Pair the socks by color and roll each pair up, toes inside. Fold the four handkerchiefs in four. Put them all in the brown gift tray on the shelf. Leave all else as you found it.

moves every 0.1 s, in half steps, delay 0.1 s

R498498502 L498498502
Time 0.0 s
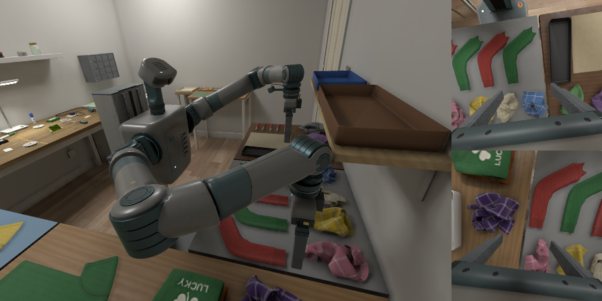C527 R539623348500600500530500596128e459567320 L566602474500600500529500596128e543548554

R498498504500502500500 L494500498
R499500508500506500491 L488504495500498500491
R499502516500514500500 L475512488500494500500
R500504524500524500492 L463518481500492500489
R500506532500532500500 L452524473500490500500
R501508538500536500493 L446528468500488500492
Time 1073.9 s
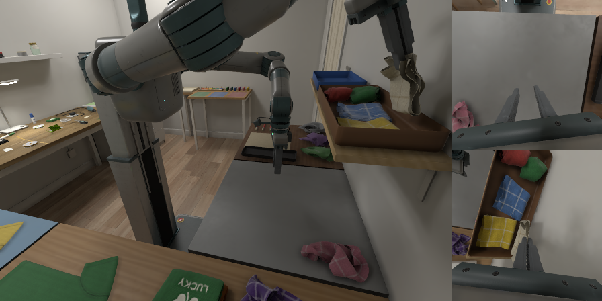C527 R594520367547588495588453490003e490496343 L547623438500600500512500599040e553528518

R504544500500500506500
R492542503501500508500
R478542504501500510500
R468542504501500512500
R462542505501500512500
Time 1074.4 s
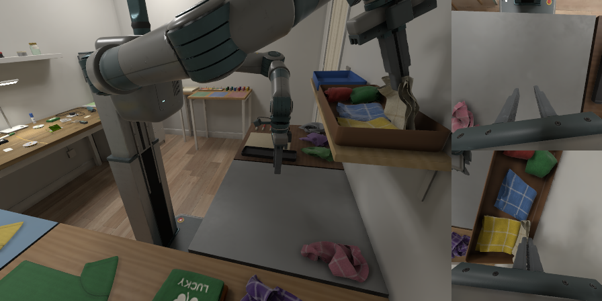C527 R592530367541591496591459490003e490500343 L547623438500600500512500599040e553528518

R458542505501500512500
R456542505501500512500
R456540505501500512500
R458540507501500512500
R458540507503500512500
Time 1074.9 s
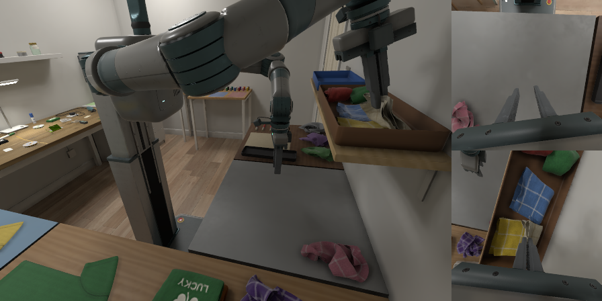C527 R583540368533594496594467489003e487505339 L547623438500600500512500599040e553528518

R458538507503500514500
R460534505503500514500
R468524504501500512500
R478518504501500508500
R486508505
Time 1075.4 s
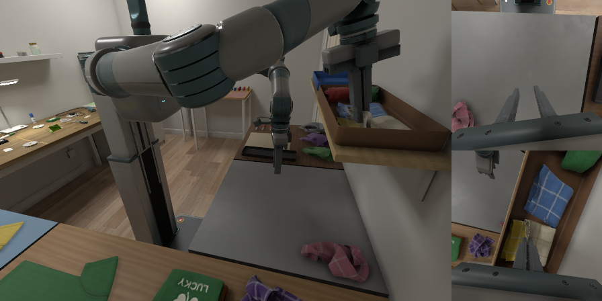C527 R576547368525597497596475489003e486508337 L547623438500600500512500599040e553528518

hold
hold
hold
R496498502500500502510
R496496502500500504507
R492496503500500506500
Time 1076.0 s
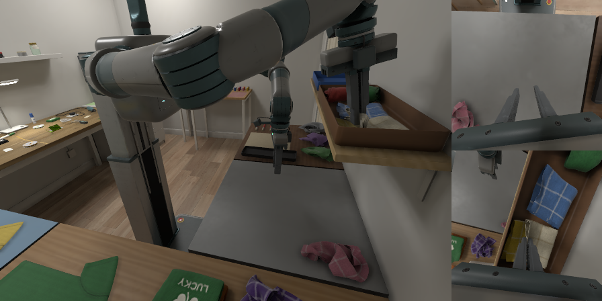C527 R575548369523597498597477489013e486508337 L547623438500600500512500599040e553528518

R490494503500500506507
R488494503501500508500
R488494503501500508503
R488490505501498508500
R490486505501498508500
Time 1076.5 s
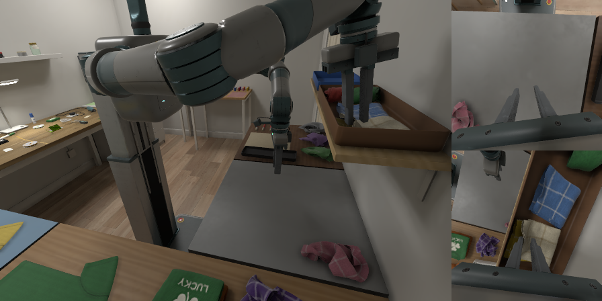C527 R574547369518598498598482489020e487507338 L547623438500600500512500599040e553528518

R488480505501500510500
R490476505501500510503e513470519
R492468505501500508500e511456519
R494458502500500506500e509450519
R498446502e507454520
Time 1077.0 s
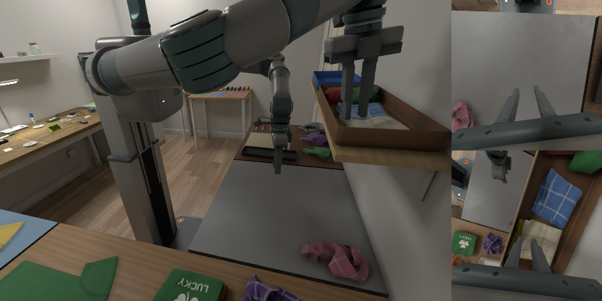C527 R572543369512599499599488490023e488502340 L547624438500600500512500599040e553528518

R500440502500500500508e507458520
R502436502498500496500e503454518
R502434502497500492506e495450512
R502432504497500488500e490454507
R500434504499500486503e490464503
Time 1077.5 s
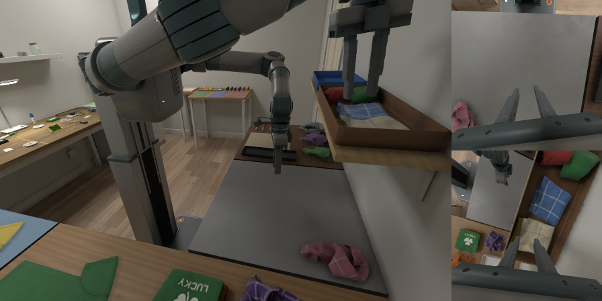C527 R573529369513599498599487490037e487489343 L547624438500600500512500599040e553528518

R500446506499500488500
R500462504499500490500
R500478504
hold
hold
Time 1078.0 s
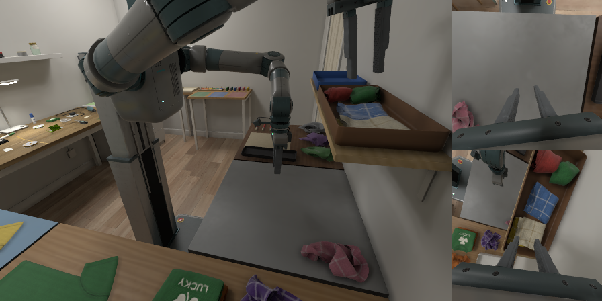C527 R573520369520598498597480490040e485485342 L547623438500600500512500599040e553528518

hold
R486498505500502502500 L496496502498498502500
R472496506500504502500 L494494502496492506500
R447494512500506504500 L492492503497484512500
R425494515500510506497e466488472 L488488503495478516500
R405498519503512510500e452472467 L486486501493474521500
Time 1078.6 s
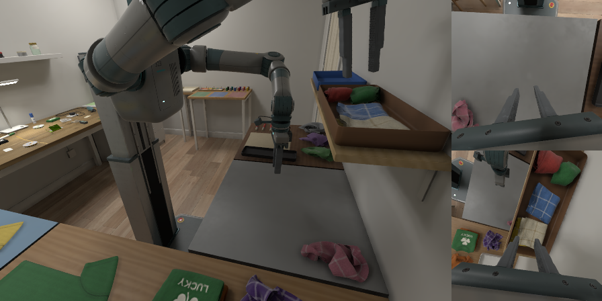C527 R569520370519598497597481488040e483485341 L546623438496600499508502600040e553529520

R395504522503516512500e448470468 L486484501494472523500
R398522525505516514500e458488471 L486484503494470525500
R408542527505516516500 L486486503494470525503
R420564526505516520500 L488486503492468525500
R430578527505518520500 L488486501492468525500
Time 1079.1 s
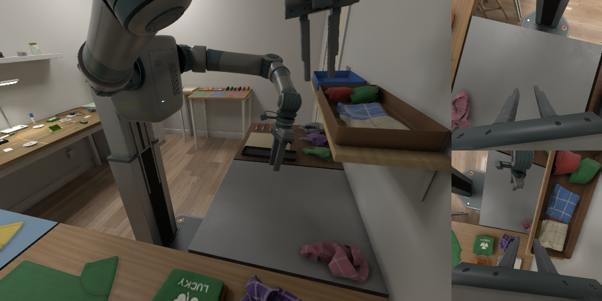C527 R547525375510599498596489476037e471483331 L543620438479597491483506598043e553533527

R444590526505518518500 L486484501492470525500
R458596523505516512500 L484484503494470525500
R475602518503514508500 L484484501494470525500
R487608513502512504500 L486484503494468525500
R497612512500512502500e510550493 L486484501492470525500
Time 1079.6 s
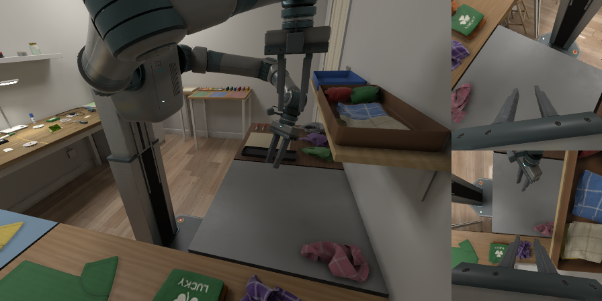C527 R537546379500600500593500463037e471493328 L541617438465591479459505591043e552537535

R501612510500512500500 L486484503492470525503
R501610510500514500500 L486484501490470525500
R501610510500514500500 L484488501488470523500
R501612510500514498500 L486488497483472521500
R503612510500514498500 L486492497479474520500
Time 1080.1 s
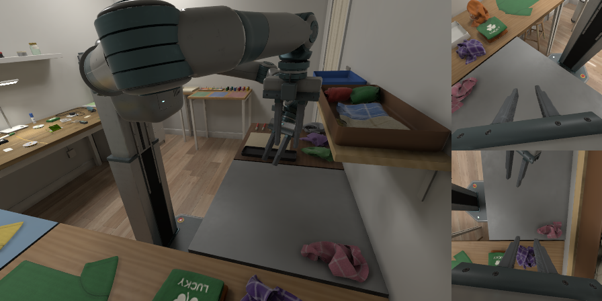C527 R537571381499600500589501454037e473505327 L538614438456581463439502579046e550543546

R503612508500514498500 L488492497477474520500
R505612508500514500500e517556509 L486492495475476520503
R505612508500516500500 L486492495473476518500e472544554
R507610508500516500500 L486494495473476518500
R507602508500516498500 L486492495473474518500
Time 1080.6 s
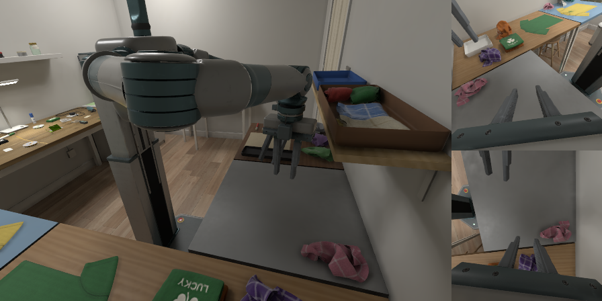C527 R539597383499600500583501444037e476517328 L535612436454566441424505565049e544552559

R504596506500514498500 L486494495475474518503
R504572506500512498500 L486492495473474518500
R502548504 L486492495473474518500
R500524504 L486492495473474518500
L488492495475474518500
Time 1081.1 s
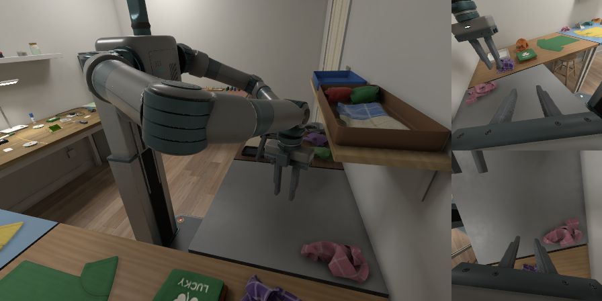C527 R540614384499600500578500437037e478526330 L532611435460546421412505548052e535564570

R498500500 L488492495475476516500
L488494495477478516503
L490496497481482511500
L492496497487488509500
hold
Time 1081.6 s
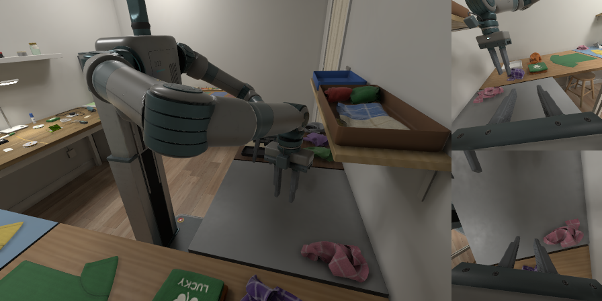C527 R540615384500600500578500437037e478526330 L530610434470528409405501532055e525575575

hold
hold
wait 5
R498498498 L496498498
hold
hold
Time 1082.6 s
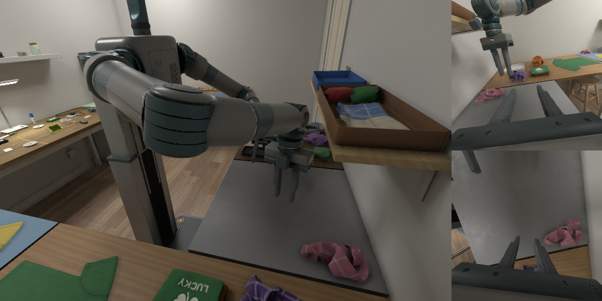C527 R540615384500600500578500437037e478526330 L530610434471526408405500530055e524575575

R498498498
hold
hold
hold
R498508502e502512502 L498506500e502508498
R498522502e502526502 L498520500e502522498
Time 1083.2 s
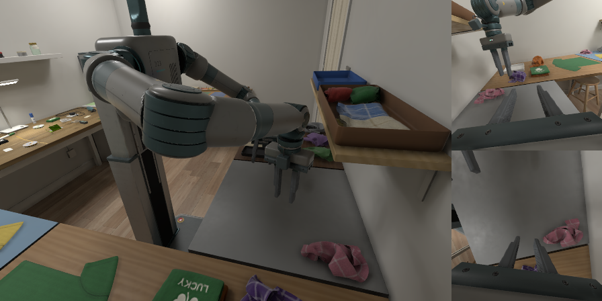C527 R540615383500600500578500437037e477526330 L530610434471526408405500530055e524576575

R498540502e502544502 L498540500e500542498
R498554500e502554502 L500554500e498556496
R498562500e502562504 L500562500e496562494
R498558500e502558502 L498558500e498558496
R498552500e502554502 L496552500e498554498
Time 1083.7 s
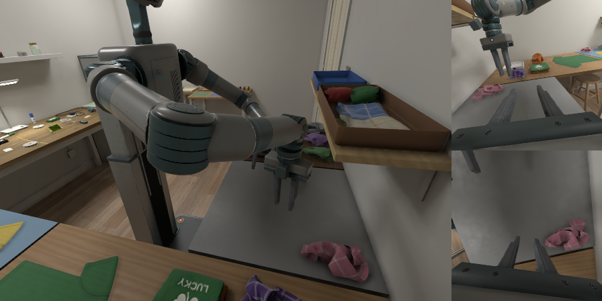C527 R540626383500600500578500437037e477538330 L530621434471526408405500530055e523587575

R498548500e502550502 L498550500e500552498
R498546500e502550502 L498546502e500550498
R498544500e502550502 L498546502e500550498
R500540500e502548502 L498542500e502546500
R498530500e502540500 L498532500e506538500
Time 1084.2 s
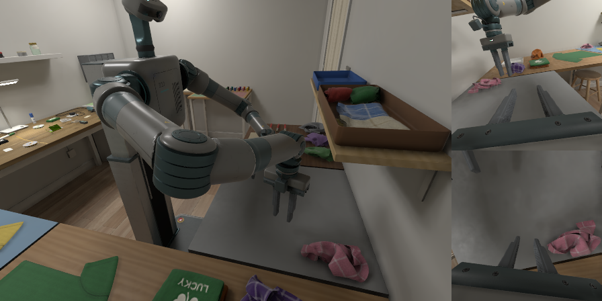C527 R540637383500600500578500437037e477549330 L530632434471526408405500530055e523598575

hold
hold
R498498502
hold
hold
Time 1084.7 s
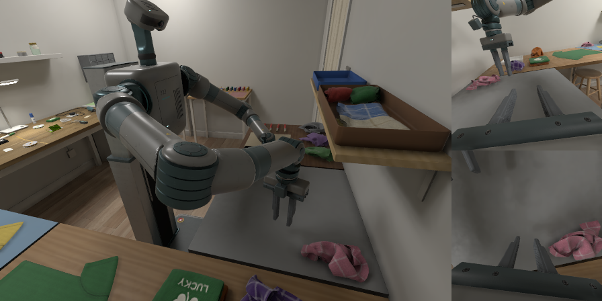C527 R540639383500600500578500437037e477551330 L530635434471526408405501530055e524600575

hold
R506500500500502500500
R516500499500504500500
R536502497500506500500
R552502494500506500500
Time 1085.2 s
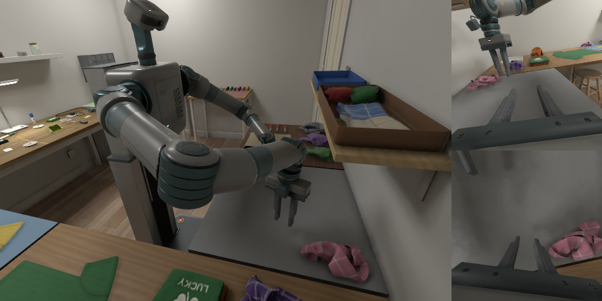C527 R543640383500600500576500436037e479552331 L530635434471526408405500530055e524600575

R566502493500508498500
R570502491500510498500
R571502489500510498500
R571504483500510498500
R571504479500510498500
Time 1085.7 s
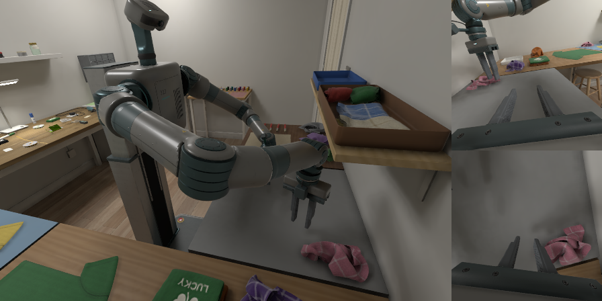C527 R558641381500600500572501430037e487553339 L530635434471526408405500530055e524600575

R570504475500512498500
R568504475500512500500
R568504475500512500500
R565504477500510498500
R561504478500510498500
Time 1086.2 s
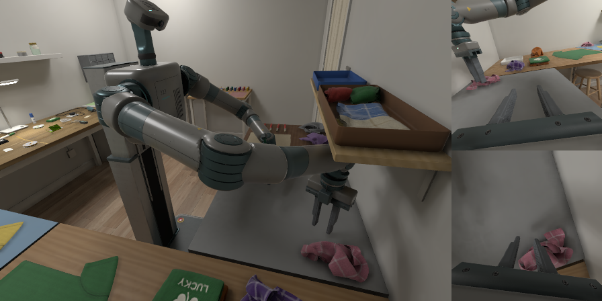C527 R574642375499600501565501424037e496556349 L530635434471526408405500530055e524600575

R547502483498508498500
R533500488
hold
R506498498
hold
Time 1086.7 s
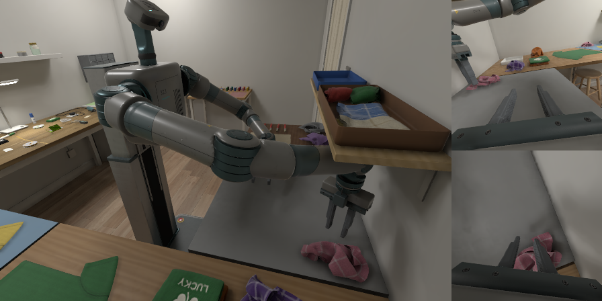C527 R582643373499600500563501422037e500557355 L530635434471526408405500530055e524600575

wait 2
R500504494500502498500
R503510488500502498497
R507520479498500498500
R510526475498500496500
R508530477
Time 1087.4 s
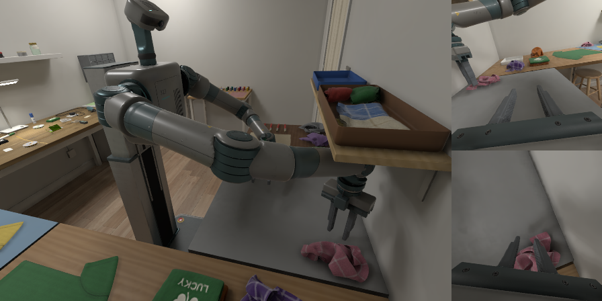C527 R583645370500600500562500422037e500559356 L530635434471526408405500530055e524600575

R505528484498500496500
R501524492498500498496
R500520496
R500516498
R498512500
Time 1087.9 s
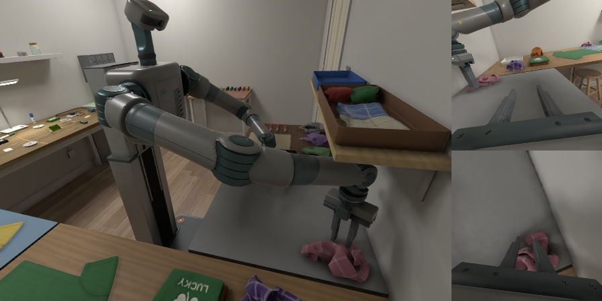C527 R584652368502600498562498422033e501562358 L530635434471526408405500530055e524600575

R498506500
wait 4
R498500500
R496502500
hold
R496502500
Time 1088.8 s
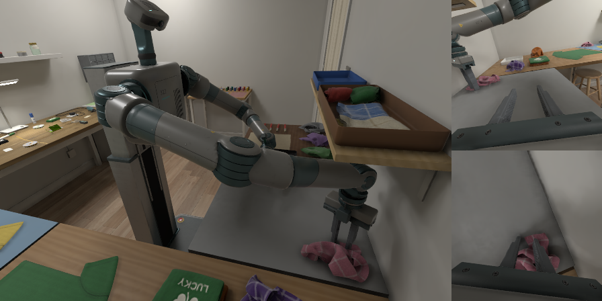C527 R584653368502600498562497422033e501563358 L530635434471526408405500530055e524600575

hold
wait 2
R498502498500498500495
hold
R498504496500498500494
R500502496
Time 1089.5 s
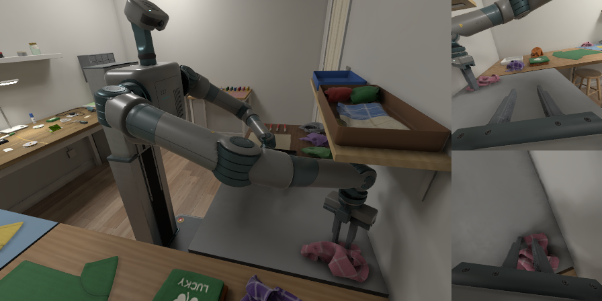C527 R585653367502600498563497422023e501563359 L530635434471526408405500530055e524600575

R500502494500500500493
R502504494498500500500
R502504494498500498496
R502504494498500498500
R500502494498500498497
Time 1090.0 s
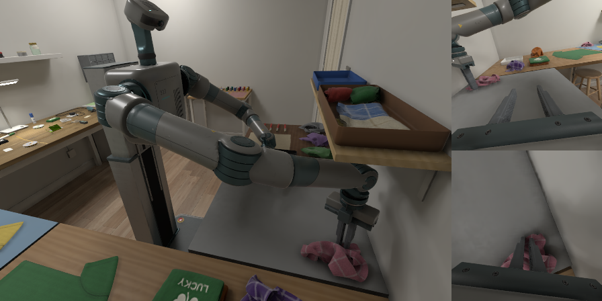C527 R586653366503600497563496422011e502563359 L530635434471526408405501530055e524600575

R502502494496500498500
R502504494498500498495
R502502494498500498500
hold
R498504498
